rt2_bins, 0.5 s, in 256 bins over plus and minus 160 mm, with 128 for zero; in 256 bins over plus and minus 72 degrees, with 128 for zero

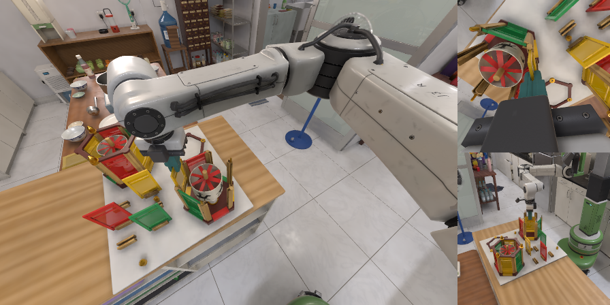R 785 172 1056, -1 0 -100, 48 88 0, 4. Base. Camera 508 158 1406, 54 -31 -78, -49 -87 0

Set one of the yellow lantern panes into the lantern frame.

0 128 129 88 128 128 128 255 128 128 128
